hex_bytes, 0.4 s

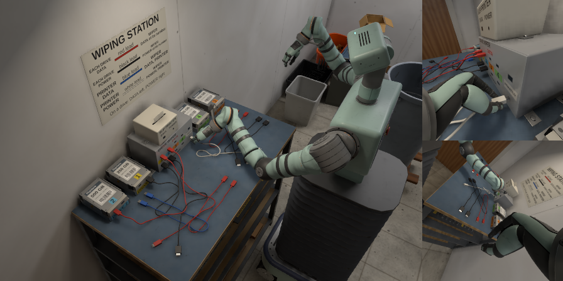R 364 900 1387, -9 98 15, -85 0 -53, 8, tips 13 25 105, 13 54 105, 5 36 62. L -81 1094 1079, -52 77 36, 57 0 82, 3, tips 13 -27 105, 13 -47 105, 6 -37 56. Base. Camera 1132, 0 71 70, 100 0 0

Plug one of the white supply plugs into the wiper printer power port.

8037FE7FE800800800E6B80080080080080080080080080082082180B87480475DFFF80B7C27E780F8397E18008007EE800800800
